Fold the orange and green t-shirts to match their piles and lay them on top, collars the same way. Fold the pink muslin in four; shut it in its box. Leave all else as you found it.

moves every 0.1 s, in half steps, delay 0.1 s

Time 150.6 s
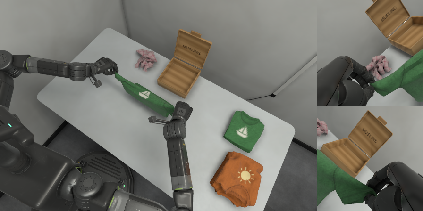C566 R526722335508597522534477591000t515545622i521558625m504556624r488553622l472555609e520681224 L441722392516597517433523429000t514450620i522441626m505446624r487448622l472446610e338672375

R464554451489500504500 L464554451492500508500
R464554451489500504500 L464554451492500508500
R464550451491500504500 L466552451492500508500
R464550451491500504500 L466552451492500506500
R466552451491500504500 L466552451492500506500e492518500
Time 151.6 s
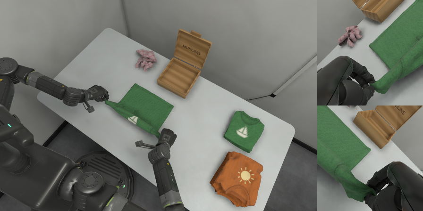C566 R508750310502600505535495593000t515545622i521558625m504556624r488553622l472555609e515674213 L424750366503600503431504428000t514449620i522441626m505446624r487448622l472446610e332686375

R478530468496500501500 L476530470497500503500e498516500
R480524473496500501500 L480526473498500502500e500512498
R479524475 L481524473498500502500
R481524475498500502500 L481524473498500502500
R481522475498500502500e496506491 L481524475497500503500
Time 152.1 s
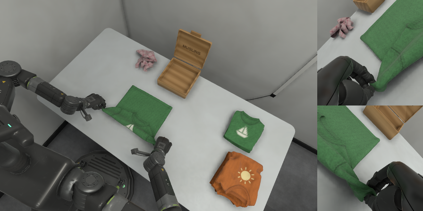C566 R503758302500600502535498594000t515545622i521558625m504556624r488553622l472555609e514673212 L419758359501600501431501428000t514449620i522441626m505446624r487448622l472446610e331690375

R487512485e497504493 L487514485
R495502495
hold
hold
hold
hold
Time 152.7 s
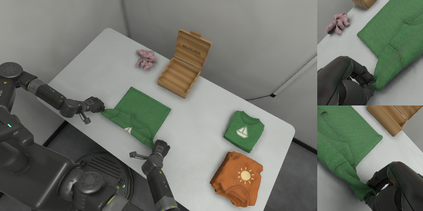C566 R502760300500600501535499594000t515545622i521558625m504556624r488553622l472555609e514674211 L417760357500600500431500428000t514449620i522441626m505446624r487448622l472446610e331691375

hold
L498498502
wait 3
Rt503520490i499485494m501494498r500501500 Lt504484492i498517494m500505498r500499500l500499500
Rt501507497i499493497m500500499r500505500l500505500 Lt503498499i498509497m500499500r500495500l500495500
Rt500491502i500502500m500505501r500508500l500507500 Lt502514503i499499499m500493501r500490500l500490500
Rt500486503i500505500m500507501r500510500 L500500500t501520504i499496499m500491501r500489500l500492500
Rt500484503i500505500m500507501l500507500 Lt502521504i500495500l500494500
Rt500490501m500504500 Ll500496500
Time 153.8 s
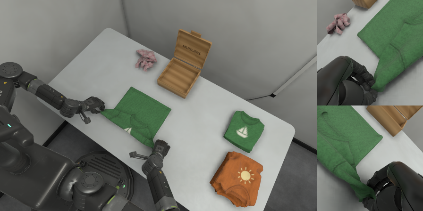C566 R502760300500600501535499594014t515533624i521562625m504562625r488563622l472562609e514674211 L417760357500600500431500428014t515467624i521438625m504438625r487437622l472437610e331691375

Rt500497500m500501500 Lt500504500
Lt500499500
Rt500499500i500501500m500501500r500502500l500502500 Lt499500500i500499500m500498500r500498500l500498500
R498496500 L498496500t500501500
R498494500t500497500i500503500m500503500r500503500l500503500 L498494500t500502500i500497500m500497500r500497500l500497500
Lt500502500
